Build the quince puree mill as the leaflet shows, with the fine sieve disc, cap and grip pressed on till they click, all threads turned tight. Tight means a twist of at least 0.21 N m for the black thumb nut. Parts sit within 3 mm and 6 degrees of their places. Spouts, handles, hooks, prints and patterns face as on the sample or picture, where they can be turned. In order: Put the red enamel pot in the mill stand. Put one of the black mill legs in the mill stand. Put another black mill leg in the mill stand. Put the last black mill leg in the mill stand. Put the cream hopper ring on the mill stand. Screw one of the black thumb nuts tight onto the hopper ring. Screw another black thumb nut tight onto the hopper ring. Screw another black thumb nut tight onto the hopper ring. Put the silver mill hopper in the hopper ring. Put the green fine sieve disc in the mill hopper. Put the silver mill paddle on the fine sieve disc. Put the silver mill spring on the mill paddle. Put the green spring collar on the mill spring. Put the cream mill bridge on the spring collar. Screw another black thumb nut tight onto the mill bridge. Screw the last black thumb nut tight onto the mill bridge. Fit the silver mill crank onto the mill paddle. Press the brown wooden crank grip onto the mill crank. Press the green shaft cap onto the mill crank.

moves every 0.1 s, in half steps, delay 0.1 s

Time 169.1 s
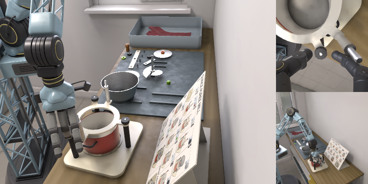C533 R431636413501600500528500404041t500467676i530624657m500532678r470625657e429493502

hold
R500500500t500502500m500499500
R500504500t500505500m500496500
R501508502
Rt500505500m500496500
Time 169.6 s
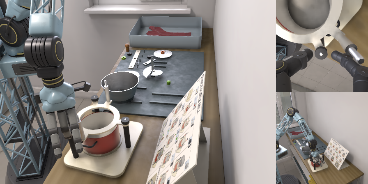C533 R431636413500600500528500404038t500469676i530624657m500530678r470625657e429493502

Rt500505500m500496500
Rt500505500m500496500
Rt500501500m500496500
Rm500496501
Rm500496500
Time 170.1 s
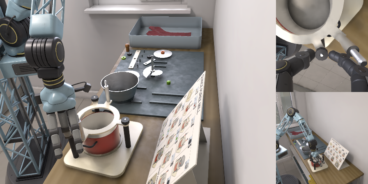C533 R431637413500600500528500404028t500473676i530624657m500524678r470625657e429493502

Rm500495500
Rt500508498i500499501m500491497r500499501
Rt500521492i500495504m500472487r500495505
Rt500533485i500493506m500457475r500493506
R500500500t500535483i500493506m500453471r500493506
Ri500492506m500453472r500492506
R500498500500502500500i500492506r500492506
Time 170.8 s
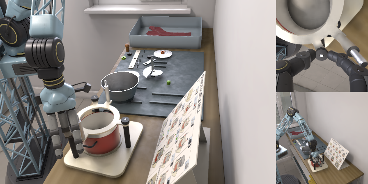C533 R431637413500600500529500404021t500476675i530618663m500520677r470618663e429493502

R500498500500514500500i500492506r500492506
R499498498500530500500i500492505r500492505
R499498498501550502500i500492505r500492505
R499498498501564502500i500495503r500493504
R500498500500568500500i500494503r500492504
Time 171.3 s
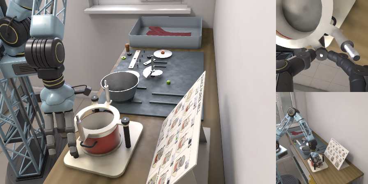C533 R431637413500600501503501400021t500476675i530606671m500520677r470606671e432495503

R500498500500564500500e534524518
R500498500500558500500r500494503
R500498500500552500500i500495502r500494503
R499498498500546500500
R499498498500542500500i500495502
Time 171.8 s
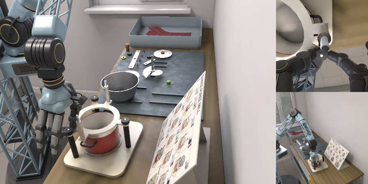C533 R431637413500600500453500412022t500475675i530599675m500521677r470597675e439500507

R500498500500540500500
R497498500500538500500e522518510
R499498498500530500500
R499498498500520500500
R499498498500514500500
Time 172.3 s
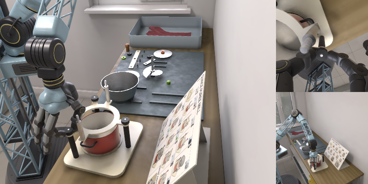C533 R431637414500600500429500430022t500475675i530595676m500521677r470595676e444504509

R499498498500512500500
R500498500500512500500
R499498498500514500500
R499498498500514500500
R500498497500512500500
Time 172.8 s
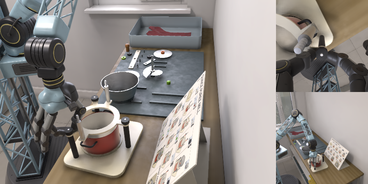C533 R430637414500600500422500437022t500476675i530595676m500520677r470595676e445505510

R502498496500510500500
R502498496500510500500
R500498494500510500500
R500498494500512500500
R500498494499518498500
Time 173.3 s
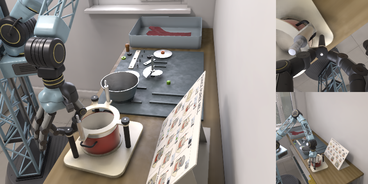C533 R430637414499600501417500445021t500475675i530595676m500520677r470595676e447506510

R500498494499524498500
R500498494500526500500
R502498493500528500500
R502498496500528500500e515518505
R500498497499526498500
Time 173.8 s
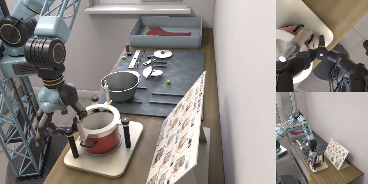C533 R430637414500600501407500464020t500476675i530595676m500520677r470595676e449508511

R500500497500522500500
R499498498500518500500
R499498498500512500500
hold
hold
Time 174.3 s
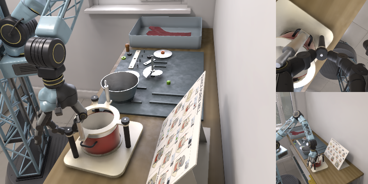C533 R430637414500600500403500477020t500476675i530595676m500520677r470595676e451511513

Rt500525489m500464481
R499500498500500500500t500509497m500486495
Rt500499500m500500501
R499498498m500501500
R500496500
R500496500t500500499m500500499
Rt500498499m500502499
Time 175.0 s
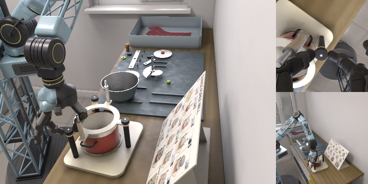C533 R430637413500600500403500477025t500473676i530595676m500522678r470595676e451511513

Rt500495500i500510495m500506500r500510495
Rt500494500i500519489m500507500r500517491
Rt500496501i500520488m500505501r500519489
Rt500499501i500518488r500516489
Ri500512491r500512491
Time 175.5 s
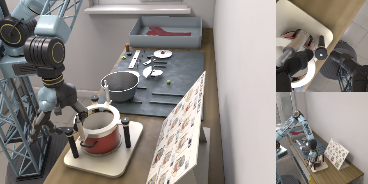C533 R430636413500600500403500477036t500468675i530610668m500528678r470609669e451511513

R498498501i500509493r500510491
R500494500r500507494
R500490500
Ri500501499
Rr500501499
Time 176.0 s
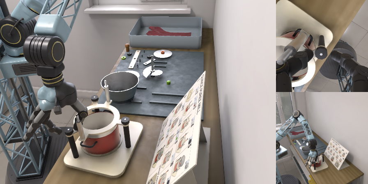C533 R430635414500600500403500477037t500469676i530624658m500529678r470624658e451510513

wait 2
Rt500495501m500505501
Rt500473504i500499501m500527503r500499501
Rt500442498i500497502m500560497r500496502
Rt500425485i500496502m500568490r500495503
Rt500433477m500557484r500495502
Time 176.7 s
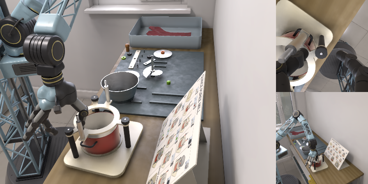C533 R430635414500600500403500477081t500448680i530623658m500553682r470623658e451510513

Rt500458480i500497501m500538483
Rt500478486m500522487
Rt500491493i500499500m500512492
Rr500501499
Rt500497497
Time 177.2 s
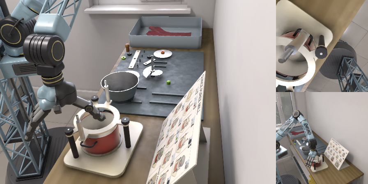C533 R430635414500600500403500477152t500383659i530618660m500616662r470617661e451510513

R500498500
R501490502
R501478504t500502502i500498501m500498501r500498501
R506462516t500505505i500494503m500494503r500494503e492484528
R513452534t500506505i500494503r500494503e489476549
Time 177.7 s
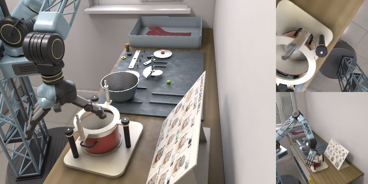C533 R430633414500600500403500477152t500380656i530618661m500618660r470617661e450509514

R524452561500498500500t500506505i500494503m500494503r500495503e485470574
R532460586t500503503i500499501m500499501r500499501e479468595
R537466598t500511507i500495503m500495503r500495503e476472603
R539468596501498502500t500502502i500498502m500497502r500498502e474476602
R536474593t500506504i500496502r500497502e475482596
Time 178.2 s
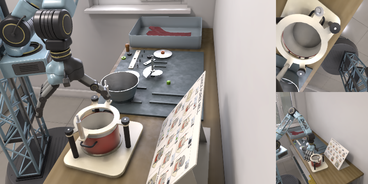C533 R437622431500600500403500477152t500387662i530611664m500611664r470610665e445502534

R535482592503498500500t500513507i500493504m500494503r500493504e475486590
R536498593502498499500t500499500i500500501m500500501r500500501e477494586
R539518596r500501499
R541534602501498502500
R541540602501496502500i500501499
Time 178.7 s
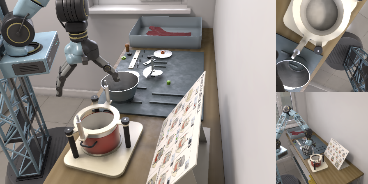C533 R446620455500600500403500475152t500393666i530608667m500608667r470607667e439499559

R539542603e485516577
R538542602502498499500e483518578
R538542602e482520577
R538542602502498499500
R540542601
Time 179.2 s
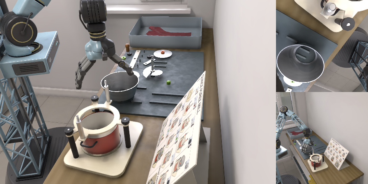C533 R457630482500600500404500474152t500390665i530609666m500609666r470608666e434504580

R540542601500498500500
R535540589e482524561
R527536574502498499500e488522547
R518534545
R507528520502498499500t500500499
